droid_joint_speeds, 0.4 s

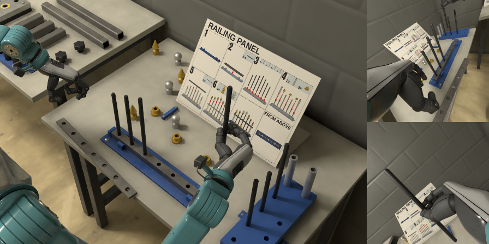R joints 28 24 25 117 62 -62 62, 578 -326 293, 54 84 -9, 84 -54 0, 6, tips 15 37 124, 23 58 125, 6 58 125. L joints 105 63 -93 126 83 -50 36, 456 148 171, -15 -21 -97, -82 58 0, 23, tips 17 -20 107, 16 -74 108, 6 -43 74. Torso joints 216. Base. Camera -44 -760 1117, 51 47 -73, 67 -74 0

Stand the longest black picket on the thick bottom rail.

[-0.12, -0.08, -0.23, 0.03, 0.51, -0.07, -0.37, 1.00, 0.000, 0.000, 0.000, 0.000, 0.000, 0.000, 0.000, 0.000, 0.000, 0.00, 0.00, 0.00, 0.00, 0.00, 0.00, 0.00, 0.76, 0.000, 0.000, 0.000, 0.000, 0.000, 0.000, 0.000, 0.000, 0.000, 0.000, 0.000, 0.000, 0.000]
